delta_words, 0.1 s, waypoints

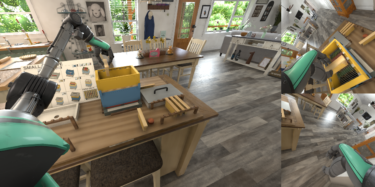R 527 147 -2, 0 100 0, 52 0 85, 34, tips 15 22 124, 21 72 125, 4 72 125, -13 72 122, -27 74 109. L -200 201 617, -6 99 15, -94 -1 -34, 16, tips 15 -31 124, 24 -62 126, 6 -62 125, -10 -43 56, -22 -42 51. Base. Head 31 32. Camera 1417, -1 56 83, 100 2 0

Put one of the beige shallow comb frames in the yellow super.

R up 1 close 1t500500500m500500500r500499500l500500500 L down 27 tipaway 1 close 15t500492498i500503499m500503499r500500500l501500500 B500500500 E499500
